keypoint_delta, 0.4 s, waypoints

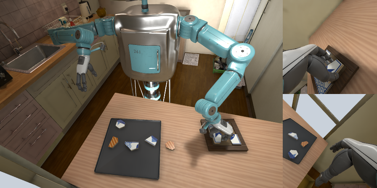R -315 472 576, 0 100 0, -28 0 -96, 96, tips 15 -12 123, 21 106 124, 4 106 125. L 319 710 356, -2 100 4, -96 -3 26, 36, tips 15 -18 124, 22 -67 125, 4 -70 126. Base. Camera 765, -7 71 70, 100 10 0

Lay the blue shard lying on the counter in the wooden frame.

R500500500 L500510499514500497485499504t501493499i500503499m500503499 B500500500
